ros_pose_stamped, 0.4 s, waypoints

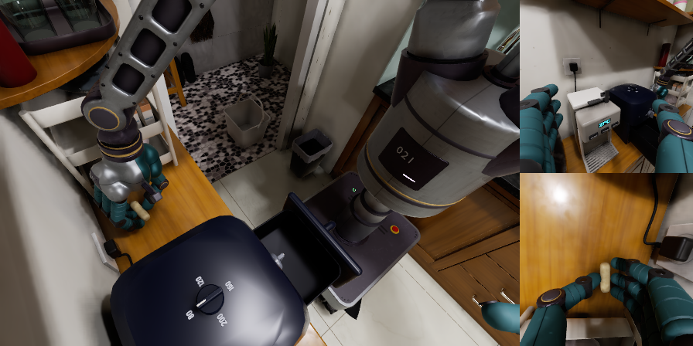R 838 -357 32, 16 3 -99, 97 19 16, 20, tips 0 -26 231, 37 22 234, 0 22 234, -37 22 234. L 601 336 412, 83 -55 -7, -55 -84 0, 202, tips 0 120 232, 37 -117 234, 0 -117 234, -37 -117 234. Camera 810 74 721, -40 -41 -82, -80 59 10
right_pose: {position: {x: 0.8376, y: -0.3568, z: 0.0322}, orientation: {x: 0.633, y: 0.770, z: 0.063, w: 0.049}}
right_gripper: {position: 0.0199}
right_thumb: {thumb_x: 0.0000, thumb_y: -0.0263, thumb_z: 0.2306}
right_index: {index_x: 0.0368, index_y: 0.0218, index_z: 0.2338}
right_middle: {middle_x: 0.0000, middle_y: 0.0220, middle_z: 0.2338}
right_ring: {ring_x: -0.0368, ring_y: 0.0219, ring_z: 0.2338}
left_pose: {position: {x: 0.6010, y: 0.3355, z: 0.4119}, orientation: {x: 0.702, y: -0.208, z: 0.653, w: 0.196}}
left_gripper: {position: 0.2017}
left_thumb: {thumb_x: 0.0000, thumb_y: 0.1196, thumb_z: 0.2318}
left_index: {index_x: 0.0368, index_y: -0.1169, index_z: 0.2345}
left_middle: {middle_x: 0.0000, middle_y: -0.1169, middle_z: 0.2345}
left_ring: {ring_x: -0.0368, ring_y: -0.1169, ring_z: 0.2345}

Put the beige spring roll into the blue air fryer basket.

right_pose: {position: {x: 0.8285, y: -0.3538, z: 0.0672}, orientation: {x: 0.596, y: 0.799, z: 0.061, w: 0.054}}
right_gripper: {position: 0.0045}
right_thumb: {thumb_x: 0.0000, thumb_y: -0.0212, thumb_z: 0.2290}
right_index: {index_x: 0.0369, index_y: 0.0190, index_z: 0.2329}
right_middle: {middle_x: 0.0000, middle_y: 0.0190, middle_z: 0.2329}
right_ring: {ring_x: -0.0369, ring_y: 0.0189, ring_z: 0.2328}
left_pose: {position: {x: 0.6009, y: 0.3353, z: 0.4120}, orientation: {x: 0.701, y: -0.209, z: 0.653, w: 0.196}}
